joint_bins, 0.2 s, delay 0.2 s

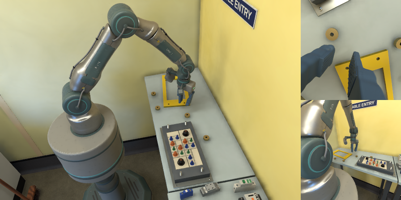R joints 10 37 107 7 41 -45, 543 -73 89, -5 9 -99, -49 87 10, 30. Torso joints 234. Base. Camera 40 -889 973, 27 69 -67, 89 -45 -11

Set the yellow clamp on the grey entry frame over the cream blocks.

112 145 96 125 150 111 85 128 128 128 128
